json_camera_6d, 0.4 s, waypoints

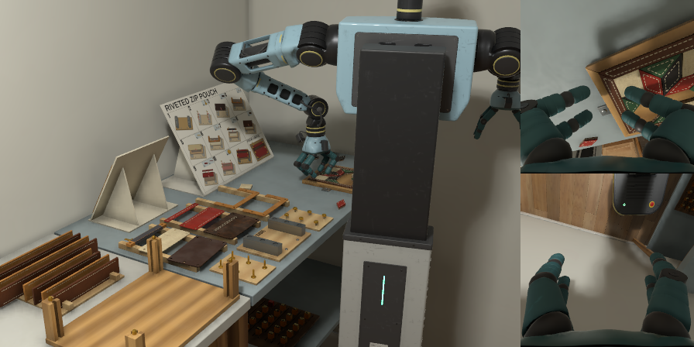R 696 -112 1832, 0 94 35, -96 -9 25, 112, tips 19 -66 131, 19 66 131, -19 66 131, -19 -66 131. L 178 9 1982, 6 96 29, 81 -21 54, 39, tips 19 27 112, 19 -27 112, -19 -27 112, -19 27 112. Base. Camera 739, 0 -94 -35
{"right": {"position": [0.696, -0.112, 1.832], "rotation": [-0.267, 0.339, -0.902, -0.964, -0.094, 0.250], "gripper": 0.112, "thumb": [0.019, -0.066, 0.131], "index": [0.019, 0.066, 0.131], "middle": [-0.019, 0.066, 0.131], "ring": [-0.019, -0.066, 0.131]}, "left": {"position": [0.178, 0.009, 1.982], "rotation": [-0.579, -0.205, 0.789, 0.813, -0.212, 0.542], "gripper": 0.039, "thumb": [0.019, 0.027, 0.112], "index": [0.019, -0.027, 0.112], "middle": [-0.019, -0.027, 0.112], "ring": [-0.019, 0.027, 0.112]}, "base": [0.000, 0.000, 0.000]}

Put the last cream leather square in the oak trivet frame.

{"right": {"position": [0.696, -0.112, 1.832], "rotation": [-0.267, 0.340, -0.902, -0.964, -0.093, 0.250], "gripper": 0.112, "thumb": [0.019, -0.066, 0.131], "index": [0.019, 0.066, 0.131], "middle": [-0.019, 0.066, 0.131], "ring": [-0.019, -0.066, 0.131]}, "left": {"position": [0.110, 0.010, 1.982], "rotation": [-0.967, 0.003, 0.256, 0.239, -0.348, 0.907], "gripper": 0.039, "thumb": [0.019, 0.028, 0.112], "index": [0.019, -0.028, 0.112], "middle": [-0.019, -0.028, 0.112], "ring": [-0.019, 0.027, 0.112]}, "base": [0.000, 0.000, 0.000]}
